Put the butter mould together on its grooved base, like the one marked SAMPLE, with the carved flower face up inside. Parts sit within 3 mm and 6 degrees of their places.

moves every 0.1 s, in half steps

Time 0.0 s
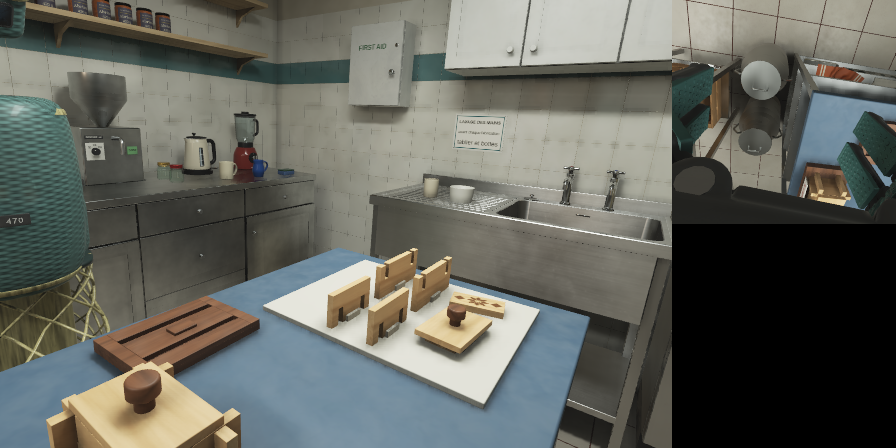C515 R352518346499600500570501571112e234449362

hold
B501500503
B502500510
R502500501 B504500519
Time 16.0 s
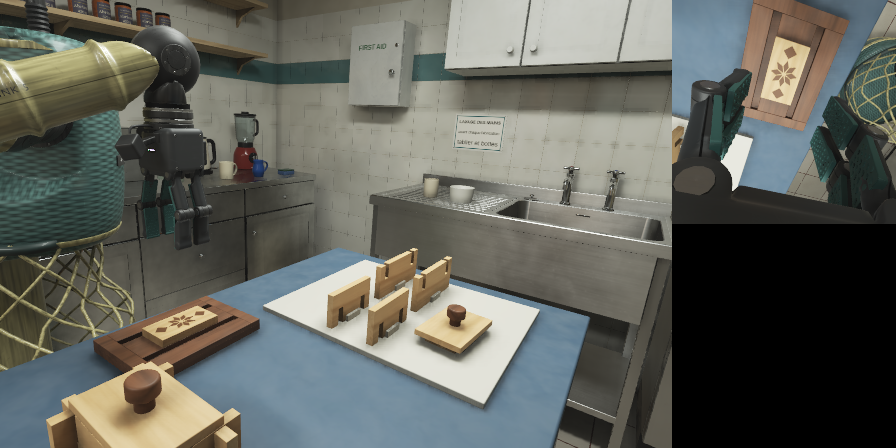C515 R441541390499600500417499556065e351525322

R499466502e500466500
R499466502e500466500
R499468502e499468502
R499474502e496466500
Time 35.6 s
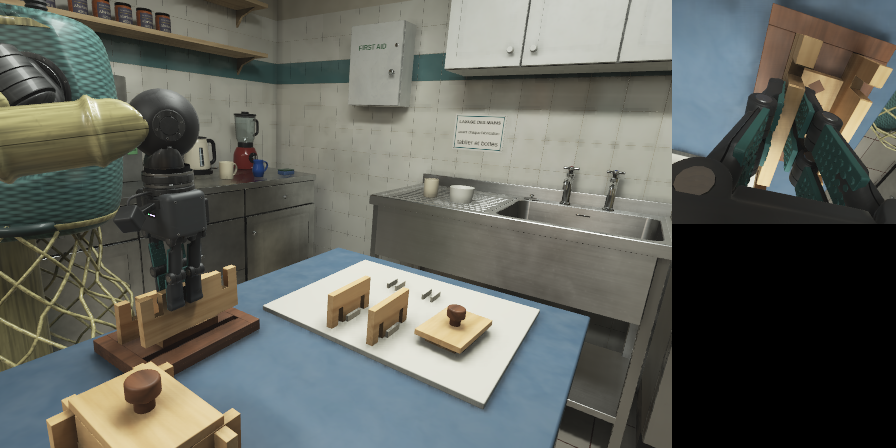C515 R445562380502600502418500557011e339521323

hold
hold
hold
R499500502503498499500
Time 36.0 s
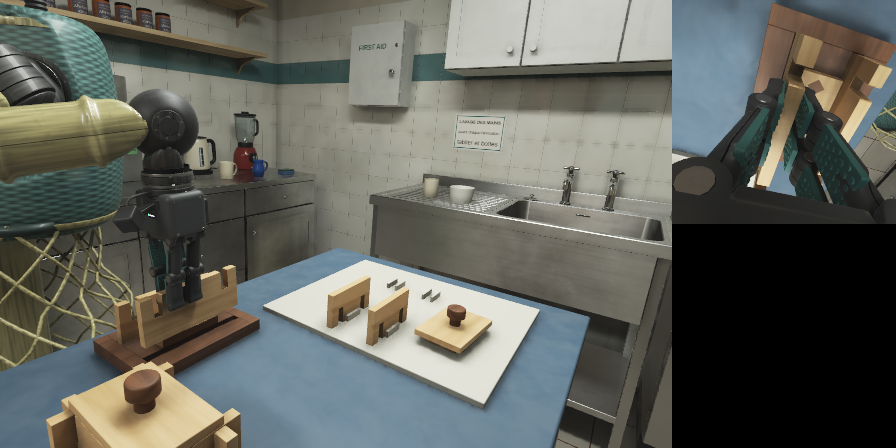C515 R445562381502600502418500557011e339521323

R501504503
R501504503
R501504503502500501500
R500508504
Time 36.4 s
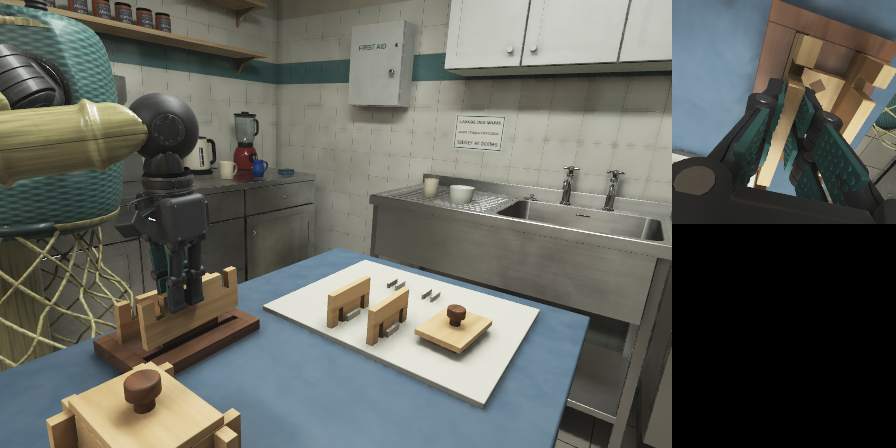C515 R445563381502600504417499556011e338521323

R501510503
R499510502
R499508502
R499508502e499506502
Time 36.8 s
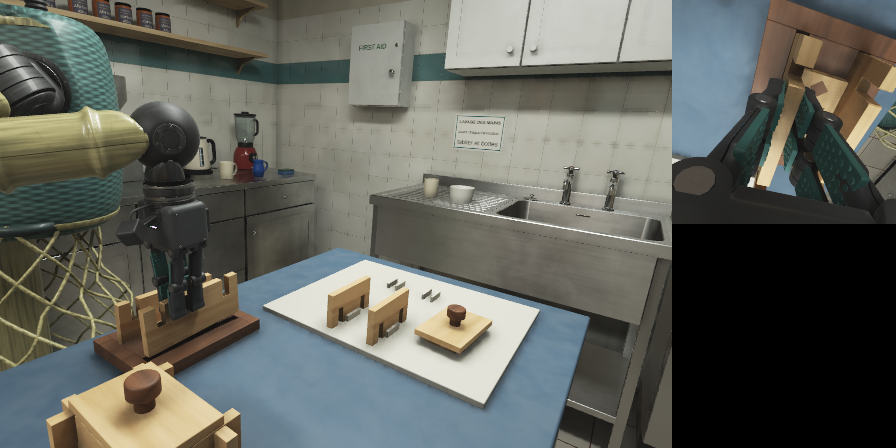C515 R445566381502600504417499556011e338521323

R500510500e499506502
R498508499e497502501
R496506498e497500501
R499506502497498501500e506498501
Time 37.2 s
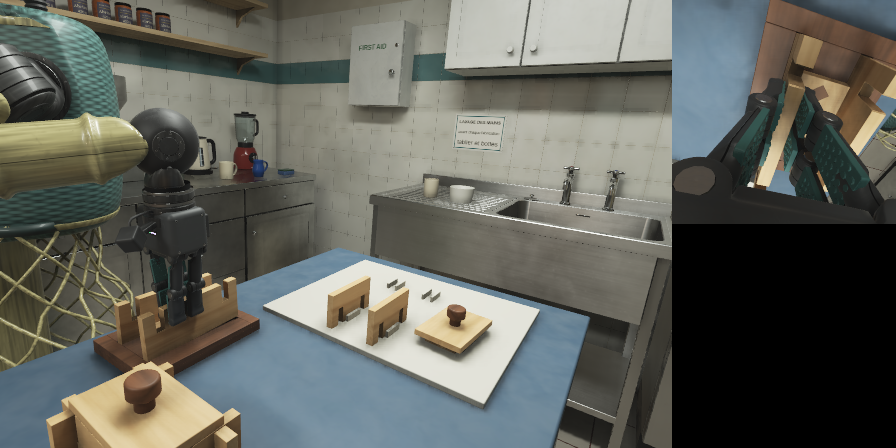C515 R445568381502600504417499556011e338522323

R502506505492498503500
R502504505492500503500
R501506503
R499508502
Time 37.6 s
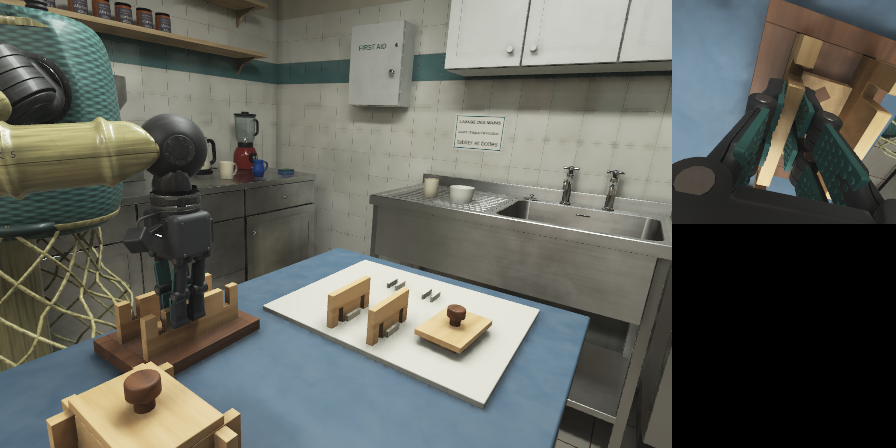C515 R445569381500600500417500556011e341519323

R499508502
R501508503
hold
R500500500
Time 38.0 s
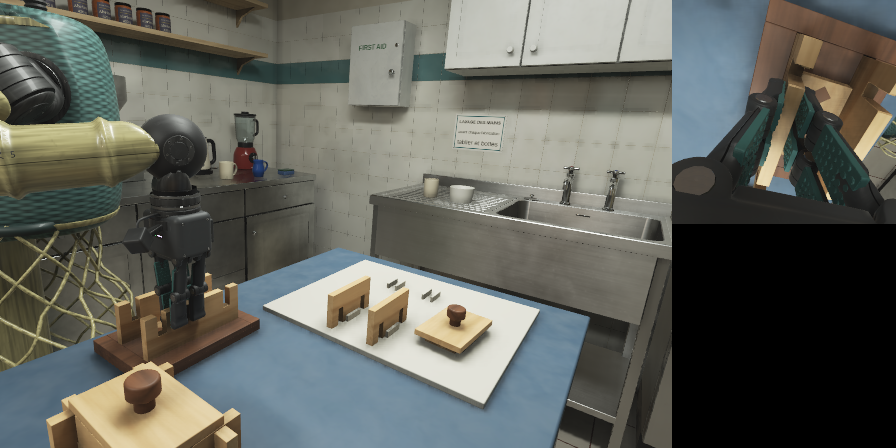C515 R445569381500600500417500556011e341519322

hold
hold
hold
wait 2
R499500502500500500514
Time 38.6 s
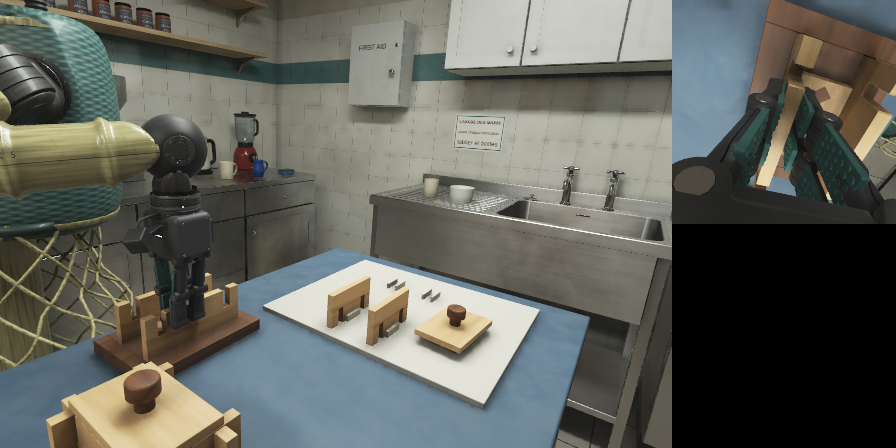C515 R445569381500600500417500556011e341519323

hold
hold
hold
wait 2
R499474502
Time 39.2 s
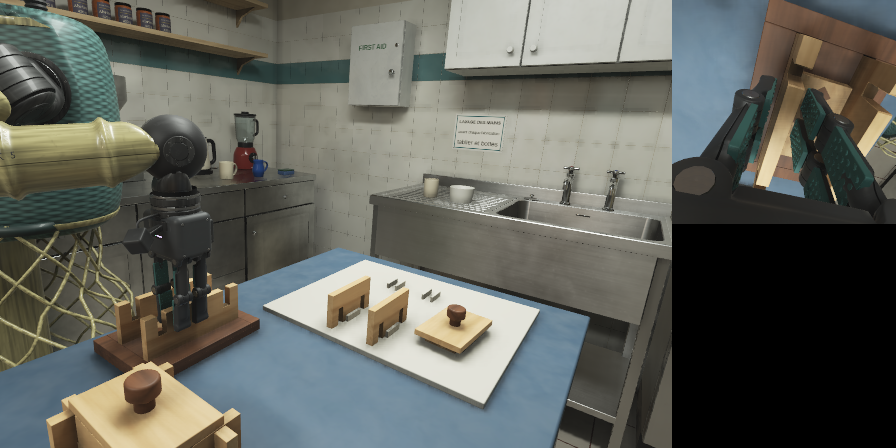C515 R445569381500600500417500556026e341519322

R505448504
R528440516
R557446531499502502505
R580466543
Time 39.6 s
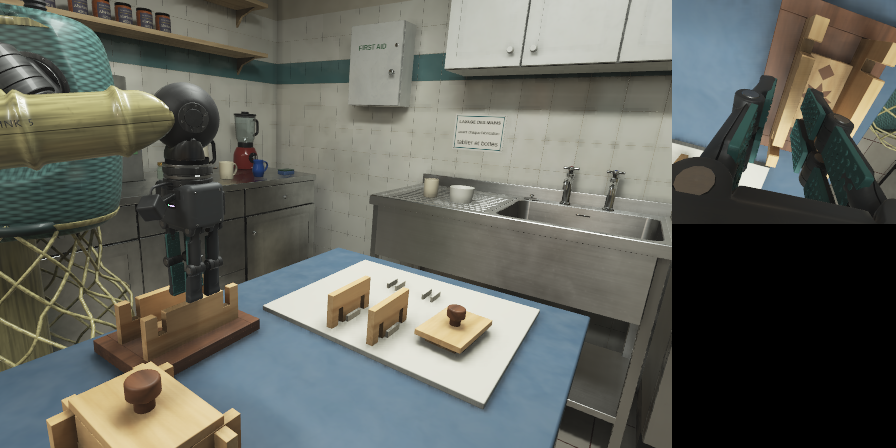C515 R451558384500600500417500556028e350513322

R593488548500502500507
R596500550
R596500551501502498503
R596500551
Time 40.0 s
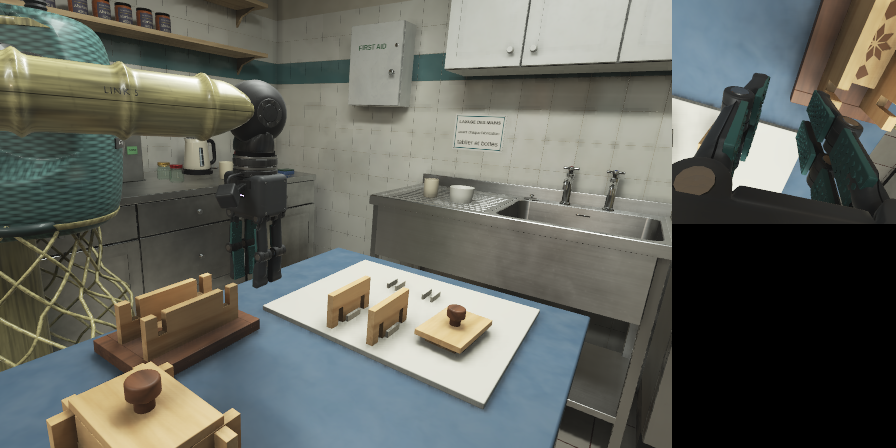C515 R472557394499600499418499557038e375492325

R596500551501502498500
R596500551501502498500
R596500551501502498500
R591502547501502498500
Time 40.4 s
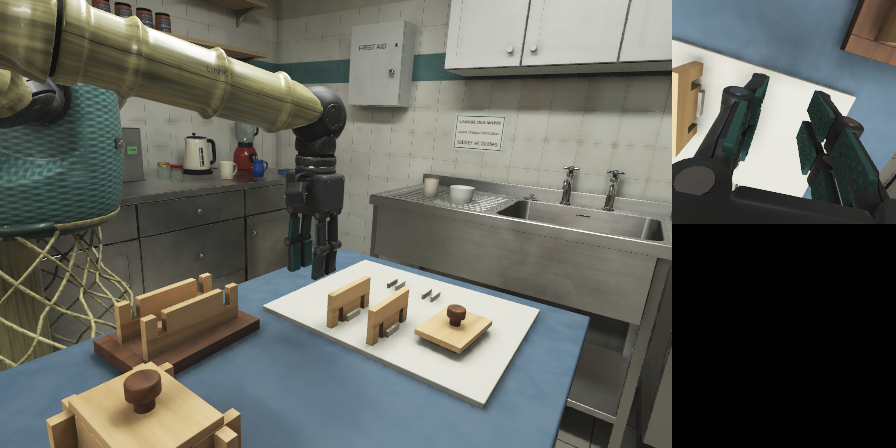C515 R493557405499600499419499559038e399475336

R583506544501502498500
R560510532
R535514519
R515512506
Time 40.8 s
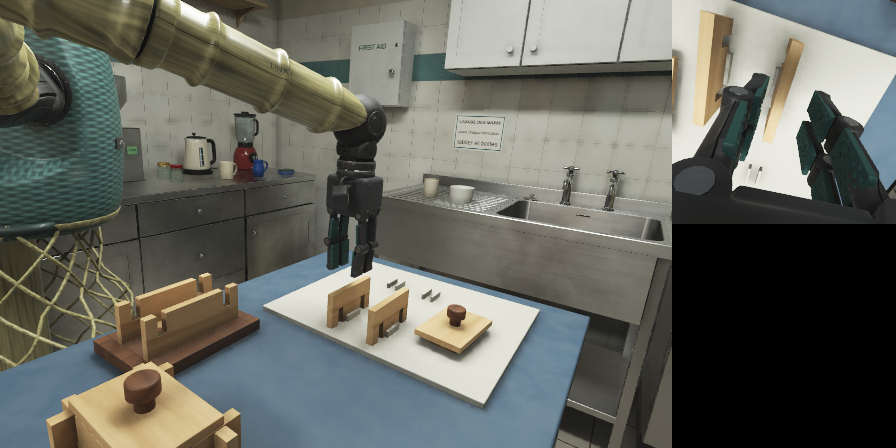C515 R507559412498600500420499559038e413468346

hold
R500500500
hold
R499502502
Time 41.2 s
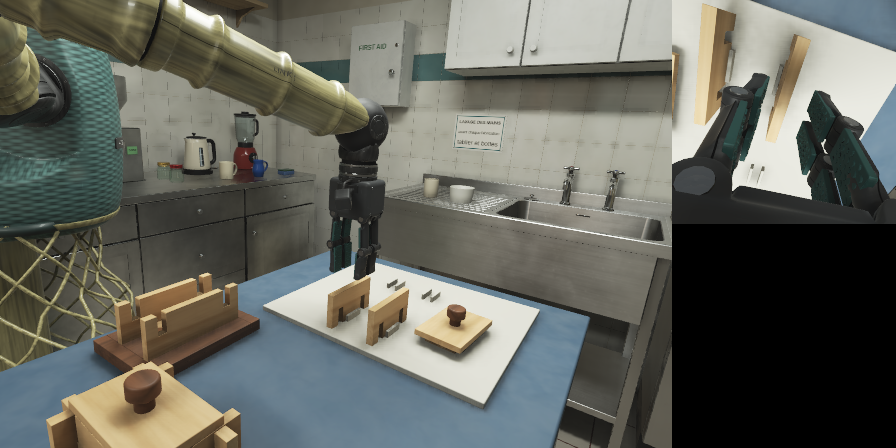C515 R507560412499600500420499559038e413468347

R497524501e503512499
R497546501e506518501
R497552501500502500500
R500542500
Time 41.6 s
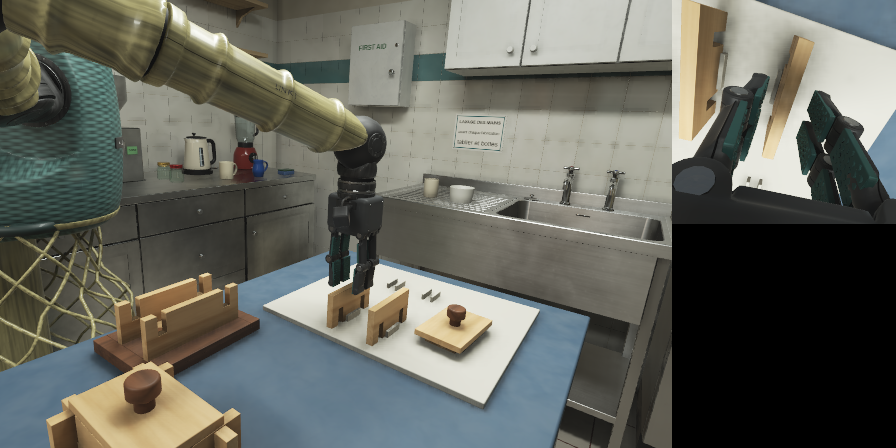C515 R507568412499600500420499560038e415470347

R499524502
hold
hold
R499498502498500499462
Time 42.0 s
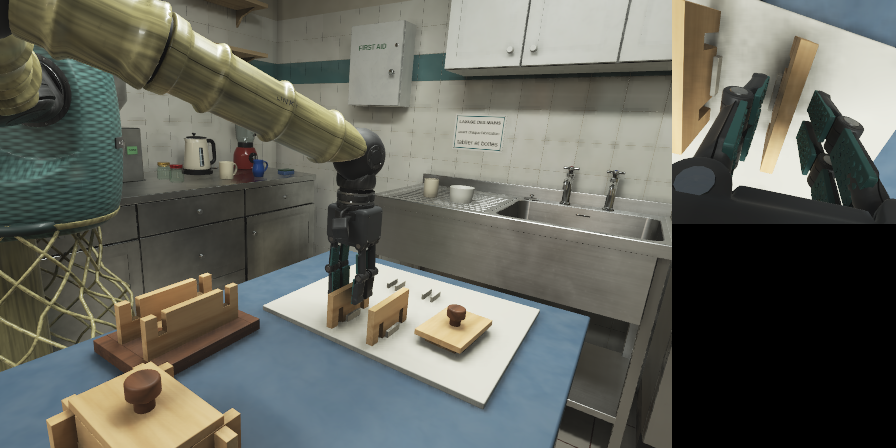C515 R507571412499600500420500560038e416471348

hold
hold
hold
hold
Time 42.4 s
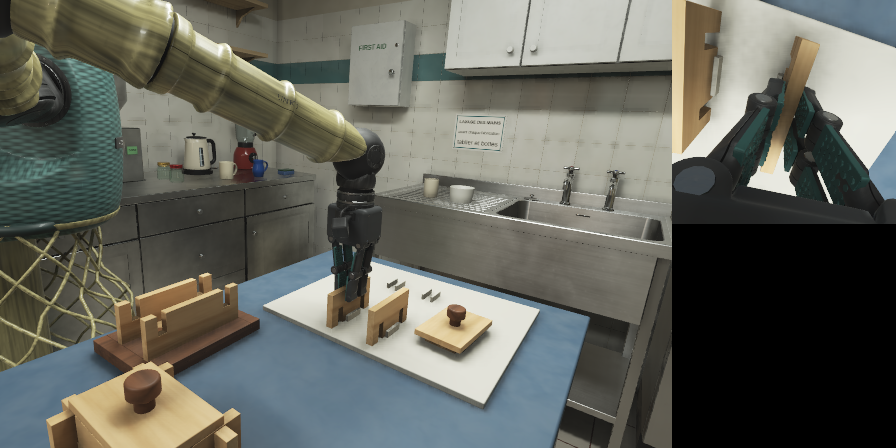C515 R507571412499600499420500560012e416471348

hold
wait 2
R500474500
R498450499500502500500
R496430500500510500500
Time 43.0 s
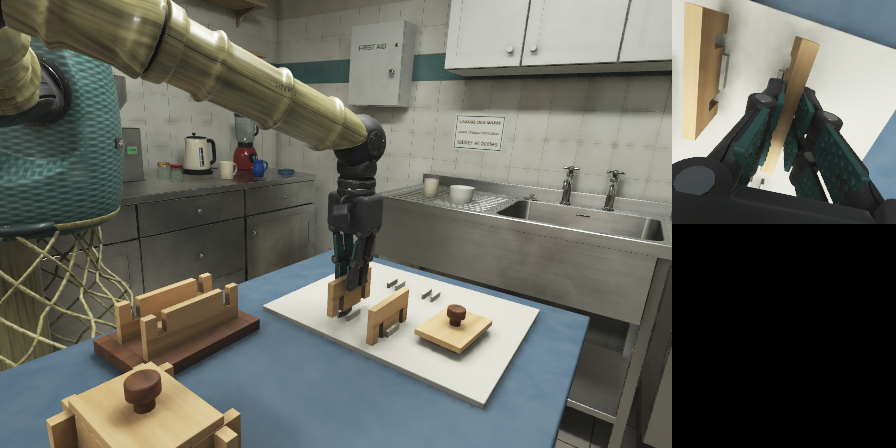C515 R507564412500600499421500561012e414469347

R492424499500522500500e478490486
R475428492500532500500
R458444482500536500500
R442462473502538501500
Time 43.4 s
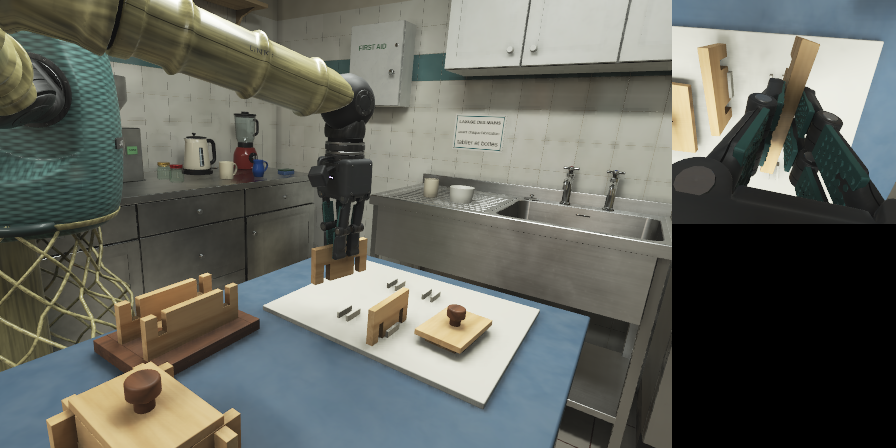C515 R501550409501600500438501578012e406469342

R433480469501538503500
R427492467499538502500
R427496467499538502500
R427496467499540502500
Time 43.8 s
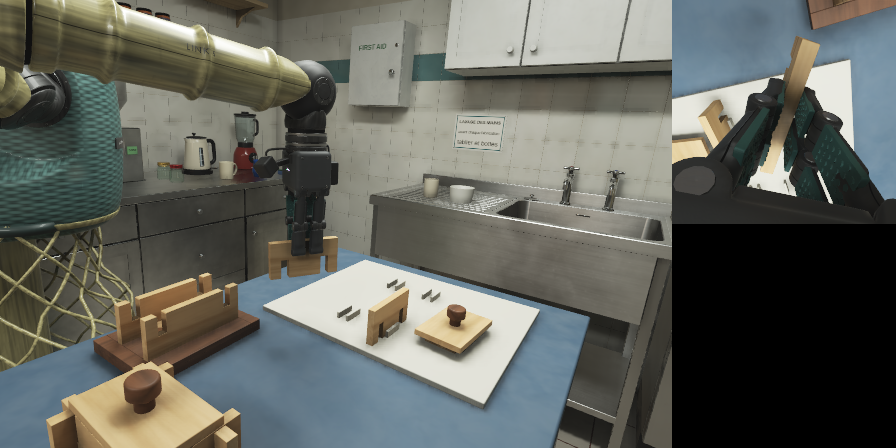C515 R485548402500600500463500593012e391477332

R425496466499540502500
R425496468501538503500
R425498468501538503500
R425498466499540502500
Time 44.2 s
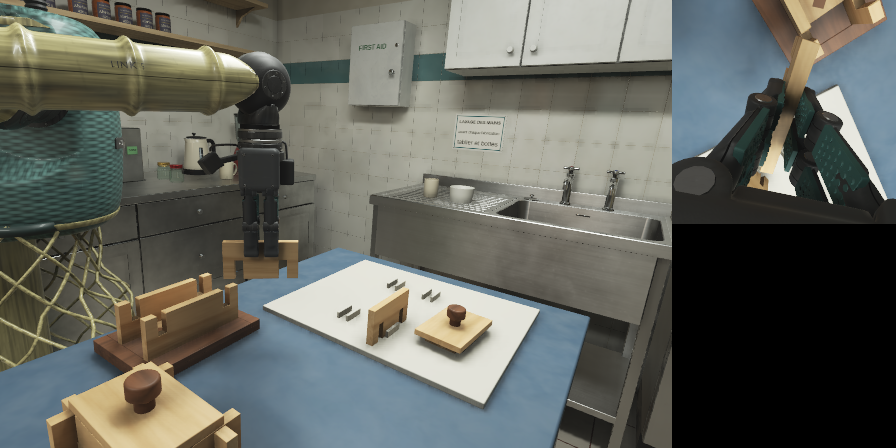C515 R469548395500600500492500600012e374493325

R425498466499540502500e426576486
R427496467499538502500e426570490
R427496467499538502500
R427498467499538502500
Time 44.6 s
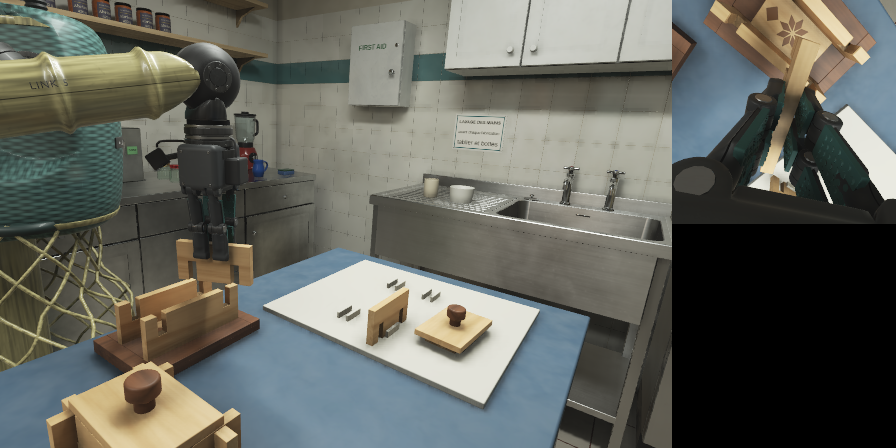C515 R453547388501600500521499598012e357510322

R425498468499538502500
R425498468499538502500e420548503
R429500468499538502500e419520501
R437508473499534502500e426500499
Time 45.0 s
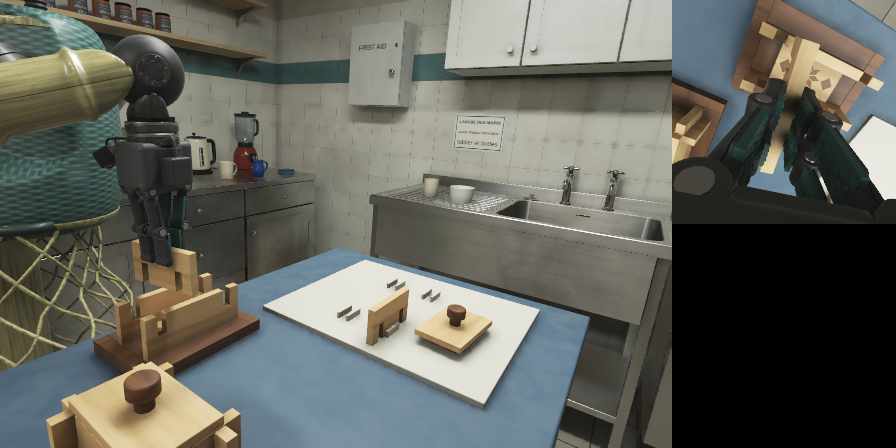C515 R438547380501600500547499588012e339521323

R452516480499528502500e437494499
R474520489499516502500e461490499
R491518496e484484497
R498510499e494488498
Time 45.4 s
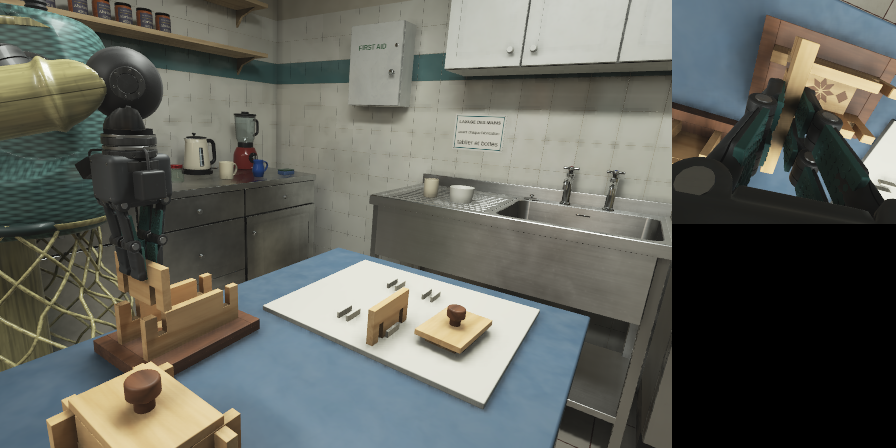C515 R433551378500600500556500583012e330519323

R499502502
hold
hold
R502500501
